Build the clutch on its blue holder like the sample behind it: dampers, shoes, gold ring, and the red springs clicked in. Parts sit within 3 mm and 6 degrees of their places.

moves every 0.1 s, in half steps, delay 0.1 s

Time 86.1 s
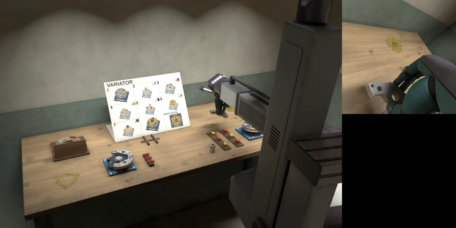C527 R563676605501600500546500589027t516526622i523568623m506568623r492529565l483531557e562626556

R394498431499446502500
R394500431499446502500
R396500432499446504500
R393498433497444503500
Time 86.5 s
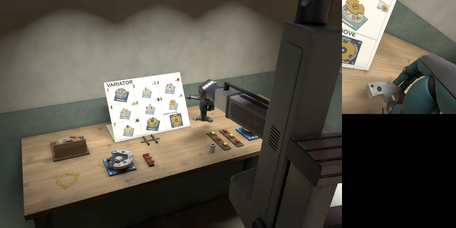C527 R539676589501600500505500600027t516526622i523568623m507568623r492529564l483531557e553626540

R393498433497444501500
R394500431499446502500
R394500431499446504500
R391498432497444503500
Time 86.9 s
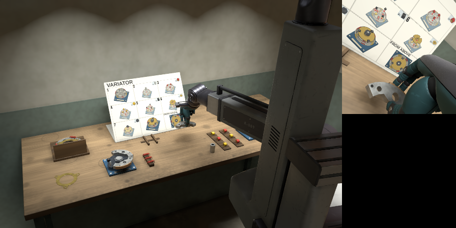C527 R515676574501600500464500593027t516526622i523568623m507568623r492529564l483531557e543625529

R393498433497444501500
R394500431499446502500
R392500430499446504500
R391498432497444503500
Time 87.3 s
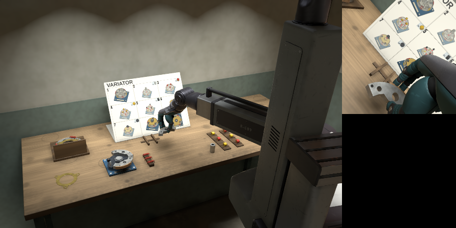C527 R491676558501600501429500570027t516526622i523568623m507568623r492529564l483531557e531625523

R393498433497444501500
R393500433497446501500
R393500433497446503500
R391498432497444503500
